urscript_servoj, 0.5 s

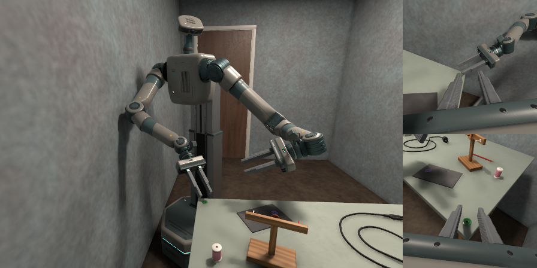R joints 58 -18 -114 71 8 -31 -109, 450 429 49, 29 77 -57, 94 -35 0, 39. L joints -23 43 44 83 -67 97 -55, 352 564 170, 45 -80 -40, -61 -60 51, 39. Torso joints 841. Camera 1018 867 503, -75 -60 -27, -62 78 -1
servoj([1.0119, -0.3079, -1.9955, 1.2434, 0.1379, -0.5327, -1.9076]) # right
rq_move(178) # right
servoj([-0.4074, 0.7536, 0.7708, 1.4537, -1.1622, 1.7017, -0.9576]) # left
rq_move(178) # left
set_torso([0.841])

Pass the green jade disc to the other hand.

servoj([1.0013, -0.3083, -2.0027, 1.2238, 0.1306, -0.5115, -1.9095]) # right
